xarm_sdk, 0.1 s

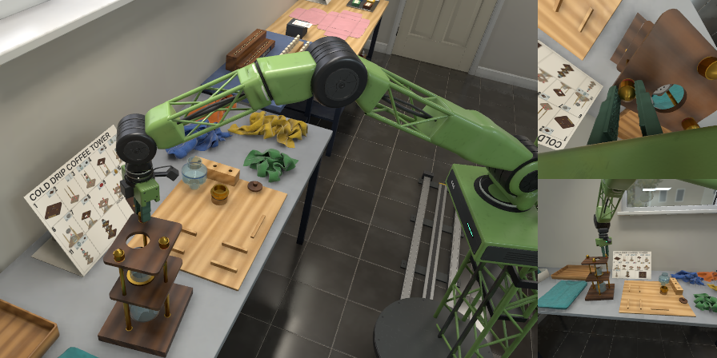R 1081 272 323, 0 0 -100, -65 76 0, 22. Base. Camera 799 1137 1189, -2 -78 -63, -99 -6 10
arm.set_servo_cartesian([1081.3, 272.3, 322.6, -179.8, -0.1, -139.6])
arm.set_gripper_position(182)
base.move(0.0, 0.0, 0.0)

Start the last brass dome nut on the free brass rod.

arm.set_servo_cartesian([1081.5, 273.3, 321.7, -180.0, 0.0, -160.2])
arm.set_gripper_position(0)
